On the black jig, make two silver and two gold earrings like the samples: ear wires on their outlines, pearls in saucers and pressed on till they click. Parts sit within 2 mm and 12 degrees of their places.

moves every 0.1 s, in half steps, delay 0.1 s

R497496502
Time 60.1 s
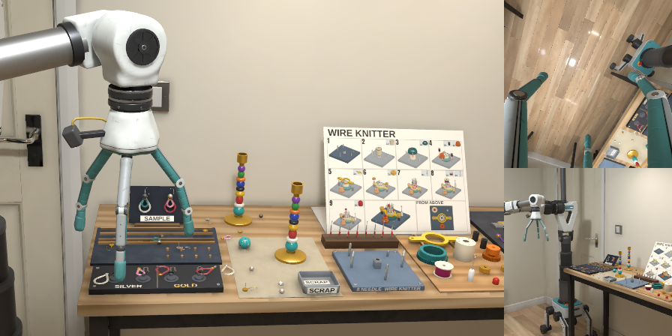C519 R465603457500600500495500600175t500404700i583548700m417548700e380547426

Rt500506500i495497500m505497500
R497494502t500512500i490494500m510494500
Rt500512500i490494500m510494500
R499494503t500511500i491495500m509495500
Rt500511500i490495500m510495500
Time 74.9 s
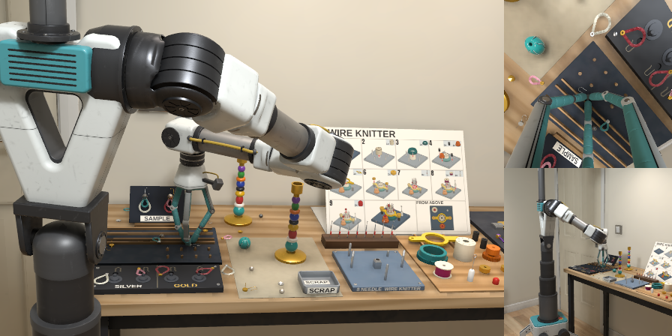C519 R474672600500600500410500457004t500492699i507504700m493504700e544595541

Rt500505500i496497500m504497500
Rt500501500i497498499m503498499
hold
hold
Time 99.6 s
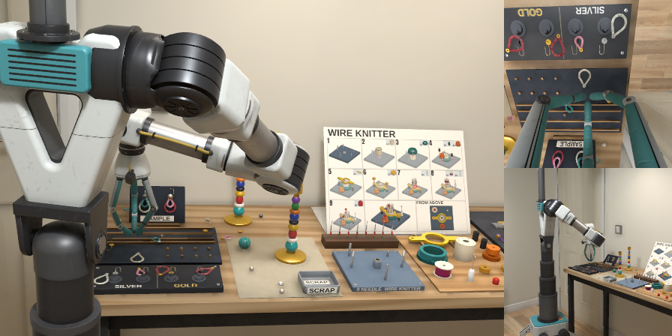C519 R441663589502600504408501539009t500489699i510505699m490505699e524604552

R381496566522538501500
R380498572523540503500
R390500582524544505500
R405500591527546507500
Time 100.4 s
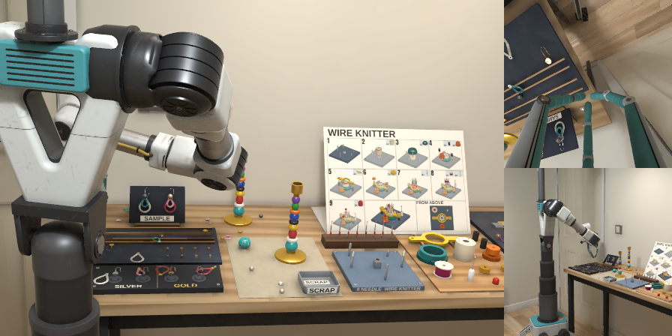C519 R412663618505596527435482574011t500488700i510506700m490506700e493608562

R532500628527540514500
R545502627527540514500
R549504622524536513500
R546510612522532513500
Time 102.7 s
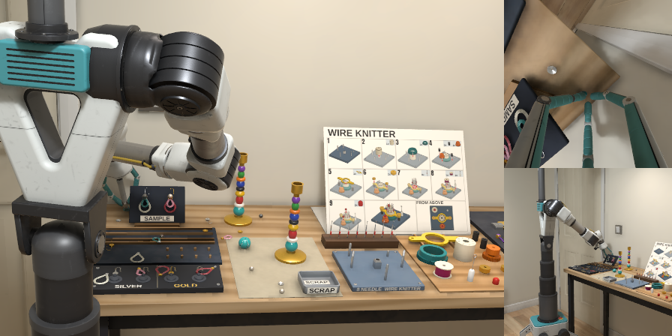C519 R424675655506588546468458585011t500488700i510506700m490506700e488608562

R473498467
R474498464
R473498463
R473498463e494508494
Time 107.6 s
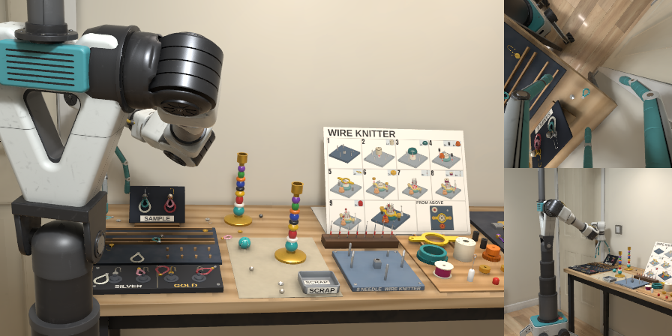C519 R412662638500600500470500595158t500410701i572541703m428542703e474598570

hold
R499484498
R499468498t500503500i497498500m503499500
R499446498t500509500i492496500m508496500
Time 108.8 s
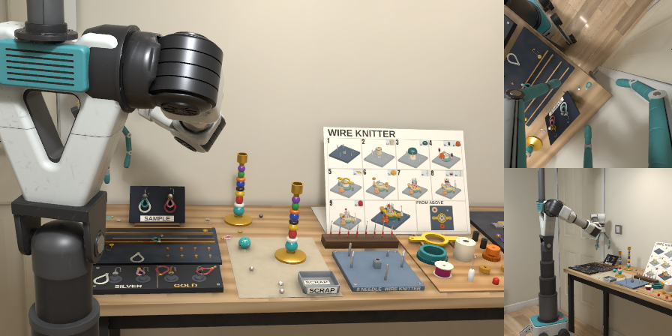C519 R414642636500600501468499595123t500433700i559534700m441534700e480590574

R550488447497486499500t500512500i490494500m510494500e589478501
R551494444497484499500t500512500i490494500m510494500e591476497
R551498444497484499500t500512500i490494500m510494500e590472495
R551498444499484498500t500512491i490494497m510494499e589468493
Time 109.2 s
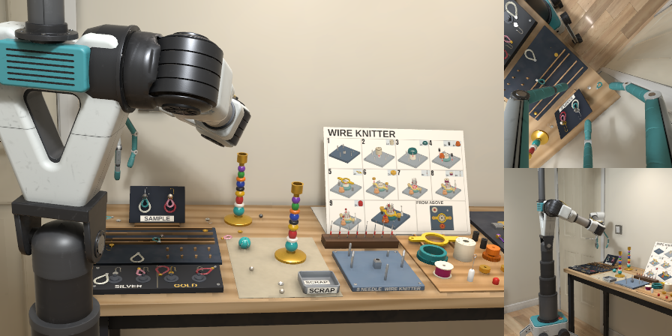C519 R422639628501600500460500592092t500449700i546526700m453527700e494587575

R552498446499486498500t500512480i489494487m510494489e588464492
R553500445497486499500t500512470i490494478m510494479e585458491
R553500445497484499500t500511478i490494473m510494471e585458486
R552502443497484499500t500510489i491495481m509495479e577474480
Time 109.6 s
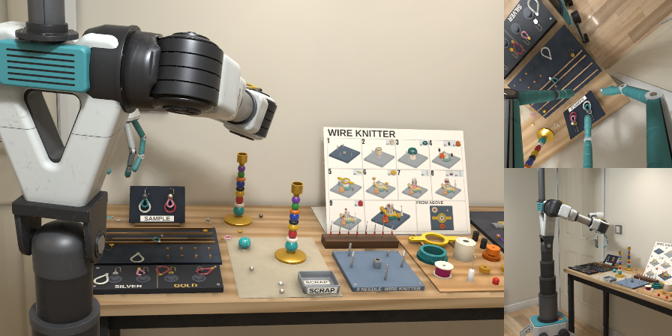C519 R430639620501600501453500588057t500467679i531518686m468518688e508581574

R551504444497484499500t500503498i493496491m508496490e569488475
R551506444497484499500t500503500i499499498m502499498e566498470
R551510444497484499500i499500499m501500499
R551512444499486498500t500504498i497498498m502498498
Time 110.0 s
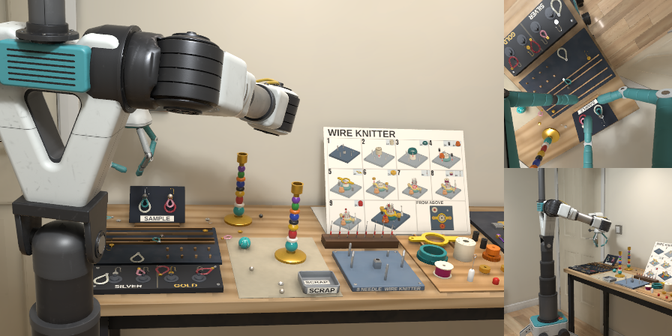C519 R439640611501600500445501584037t500475668i522512668m478513668e519578570

R550514447499486498500t500501500i498499500m502499500
R550516447499486498500t500502499i498499499m503498499
R550518447499484498500t500499501i500501501m500500501
R550520447500484500500
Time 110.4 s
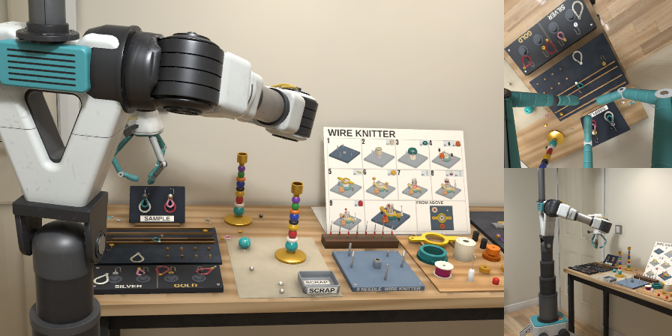C519 R447643603502600500439501579033t500477667i520511667m480512667e529579565

R548524448498486501500
R548526448497486499500
R546528449499486498500
R547530451499486498500
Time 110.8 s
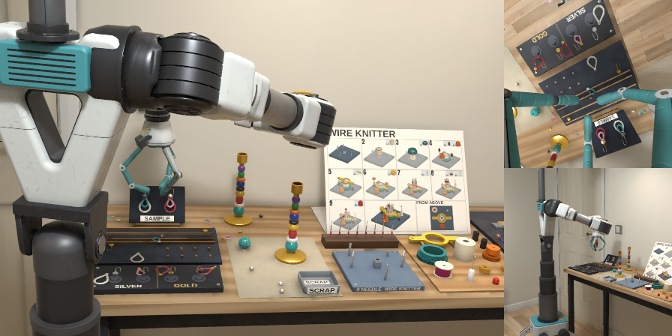C519 R456646595502600499433502574034t500477668i520512667m480512667e537581558

R546532452499486498500
R546534452499486498500
R546536452499486498500
R545538450500486500500
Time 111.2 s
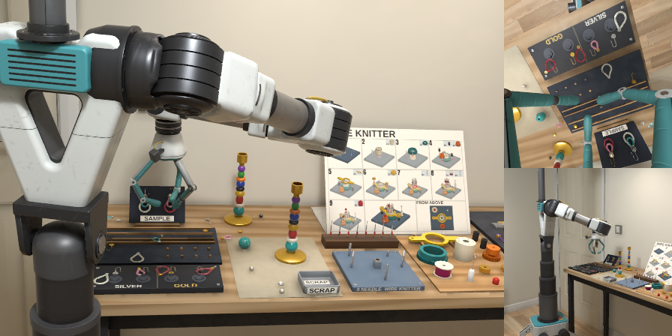C519 R464652587503600499426503568034t500477668i520512667m480512667e546582548

R544536453500486500500
R543538451497488499500
R544538453499486498500
R544538453499486498500
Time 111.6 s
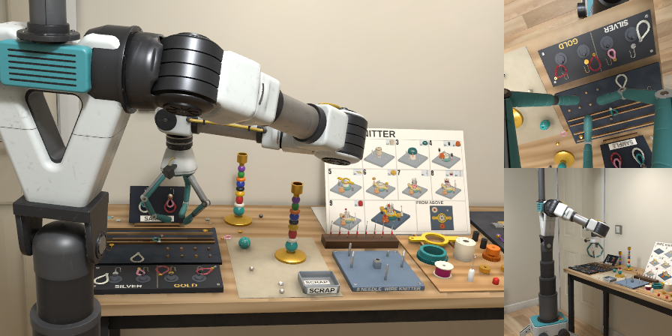C519 R471658581502600499422503563034t500477668i520512667m480512667e551583542

R546538452500486500500
R544536453500488500500
R544538453500488500500
R542542454499488498500
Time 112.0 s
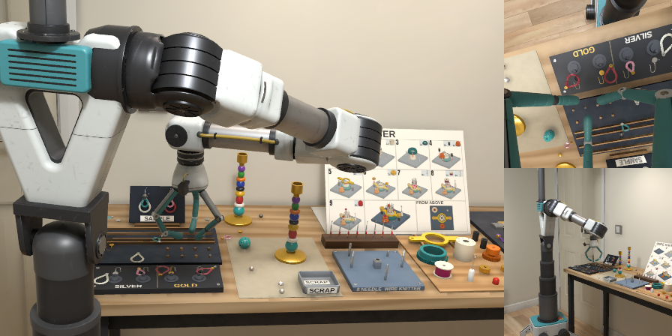C519 R478664573503600499418503557034t500477668i520512667m480512667e557583533

R540544458499488498500
R531548465499490498500
R519548477
R509536488
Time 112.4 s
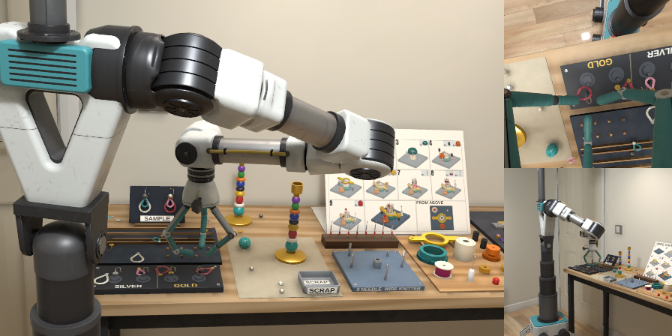C519 R485671567503600498414504552034t500477668i520512667m480512667e561583525

hold
hold
hold
hold
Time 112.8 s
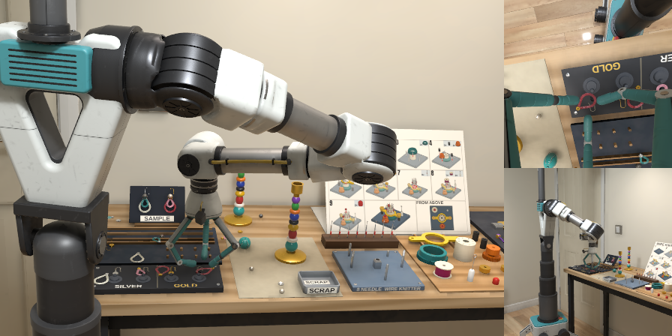C519 R486676566504600498414504550034t500477668i520512667m480512667e561584523

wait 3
R497500499496494498500
R496502500493490497500
R496510500490486494500
R497516502490486494500
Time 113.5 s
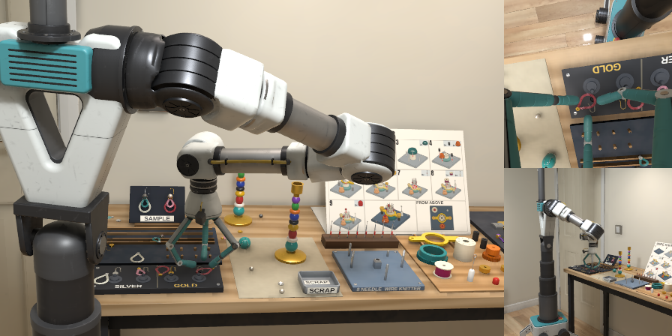C519 R486676565504600497413505548034t500477668i520512667m480512667e561584524

R497522499
R499524498496494498500
R500520496
hold
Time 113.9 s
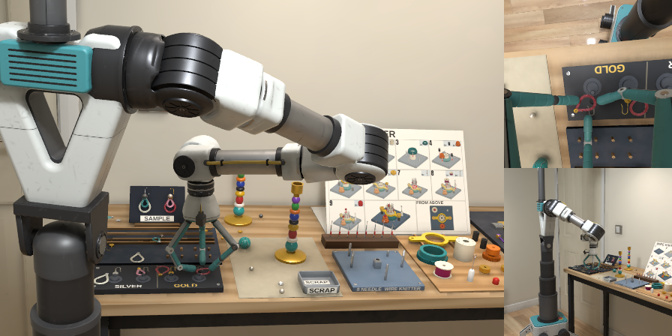C519 R486679566507600493410509543034t500477668i520512667m480512667e559586527

hold
Rt500503500i498498500m502499500
Rt500505500i496497500m504498501
Rt500505500i496497500
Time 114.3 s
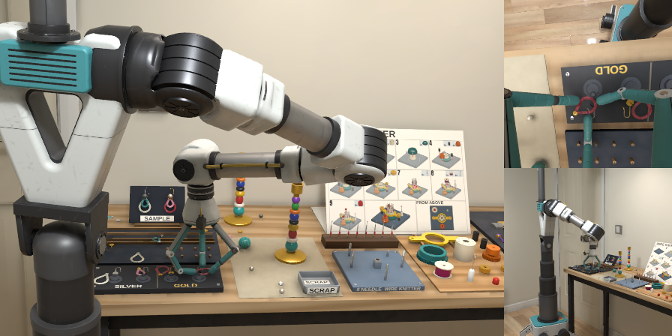C519 R486681565507599493410509542031t500478668i519511667m481511667e558587527

Rt500505500i496498500m504498501
Rt500505500i500501500m499500501
Rt500501499i499499499m501499499
Rt500503497i496497497m505497497
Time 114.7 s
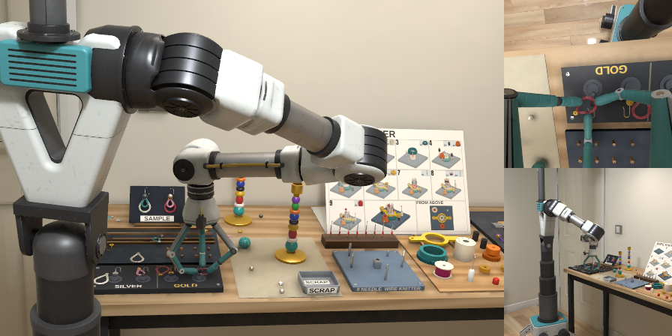C519 R486681565507599493410509542026t500483668i517510668m482510668e558587527

Rt500503497i494496497m506496497
hold
Ri495497498m505497498
hold
hold
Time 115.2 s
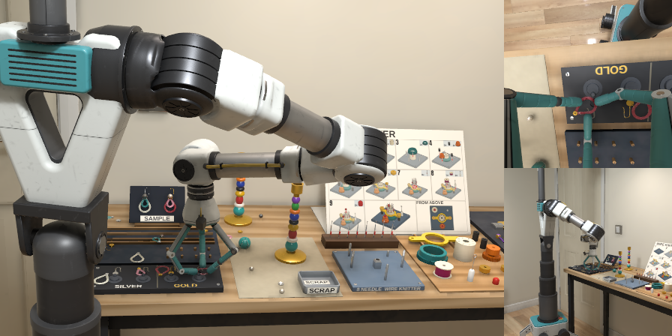C519 R486681565507599493410509542025t500482667i517510667m482510667e558587527

R499494498e502502487
R499482498e498502478
R499462498e496496470
R497444499e495486468
R497432499e495478468
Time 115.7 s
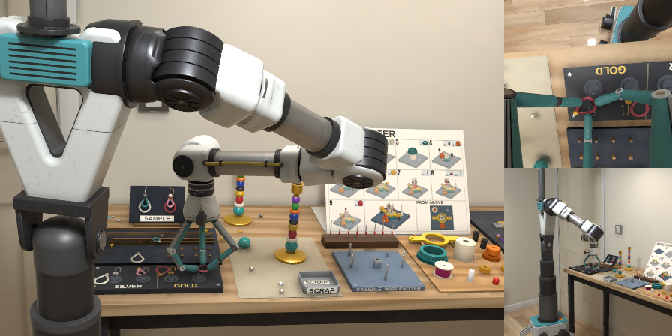C519 R486678565507599493410509542025t500482667i517510667m482510667e558587525

R497432499e494474471
R499440498e493474472
R499458498e490482471
Re493492476
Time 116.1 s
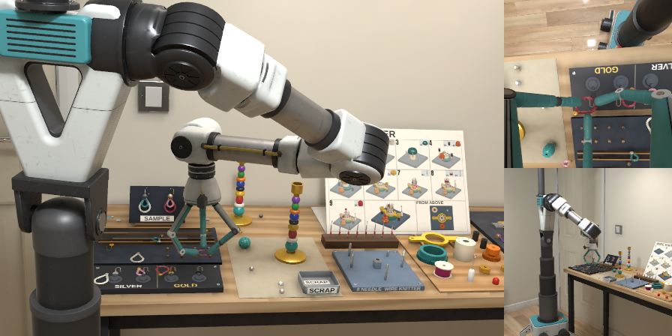C519 R486668565507599493410509542025t500482667i517510667m482510667e557584521

hold
hold
hold
R497496499
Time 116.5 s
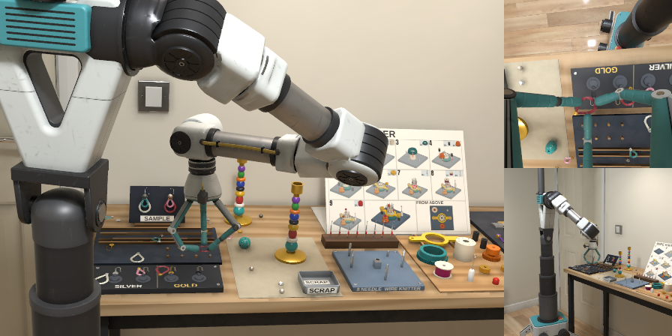C519 R486666565507599493410509542025t500482667i517510667m482510667e555583518

Rt500504499m506498498
hold
R493498497500494500500
R490500494501486502500
R481502488501470502500
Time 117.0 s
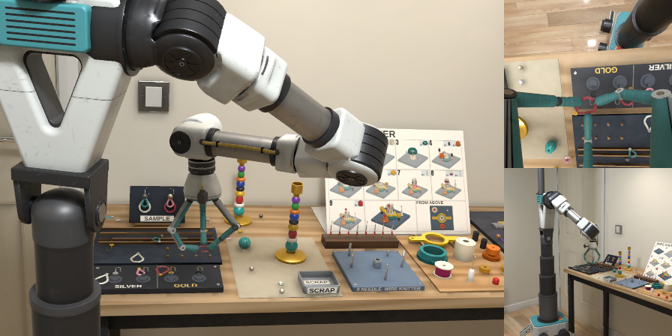C519 R486666565507599493409509541025t500482667i517510667m483510667e555583518

R470504481502452503500
R460506475501434506500
R452508470502420508500
R448510468504412507500
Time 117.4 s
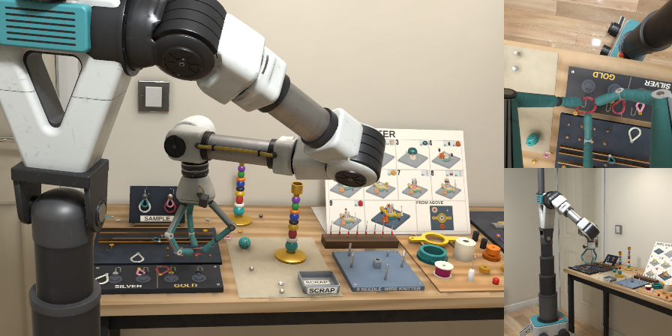C519 R482667563506600495402507516025t500482667i517510667m483510667e554584519

R445512466503408505500
R447514466505410504500
R449516470505416504500
R459522474504432502500
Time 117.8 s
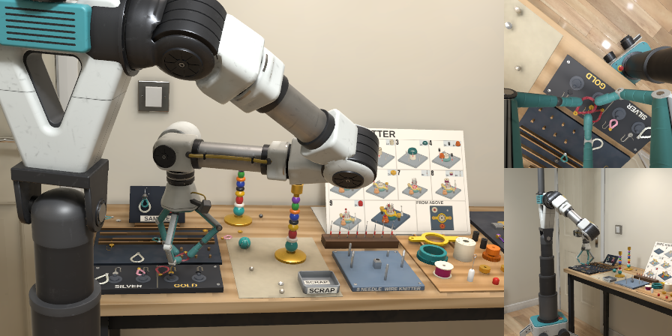C519 R474669558504600500405504468025t500482667i517510667m483510667e553586521

R473530481503454501500
R484530489500474500500
R491520493500488500500
hold
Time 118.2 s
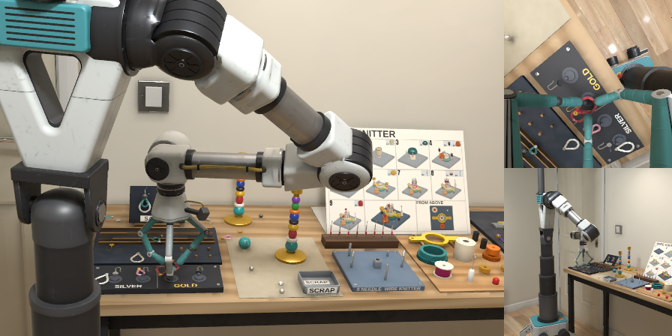C519 R469674556503600502417504445025t500482667i517510667m483510667e551588522

hold
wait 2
R497498499i494498498
hold
hold
